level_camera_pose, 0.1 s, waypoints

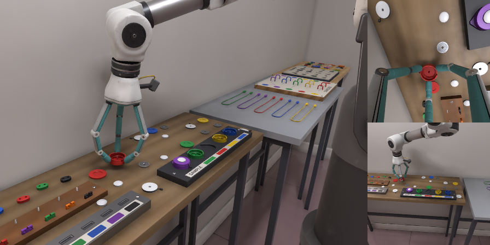R -138 342 659, -11 99 8, 21 10 -97, 34, tips 0 -23 199, 21 12 199, -20 12 199. Base. Camera 374, 2 35 93, 100 -6 0
R465585415489599508521510403034t500500500i500500500m500500500 B500500500

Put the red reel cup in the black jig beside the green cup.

R480577422491599506531508405020t500513497i482490494m517490494 B500499500
